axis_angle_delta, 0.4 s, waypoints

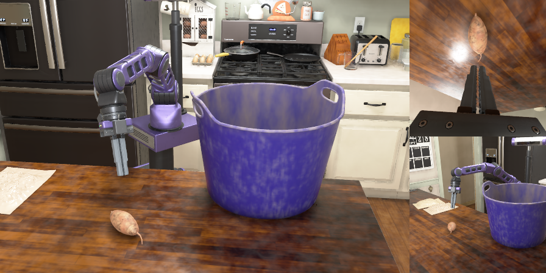R 564 -499 172, 39 -12 -91, 13 99 -7, 3. Camera 1516 -977 707, -72 58 -38, 62 78 0

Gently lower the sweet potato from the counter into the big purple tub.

position: -2.1 -0.8 -3.6; rotation: 0.15 0.27 0.95 9.3; gripper: 7.2
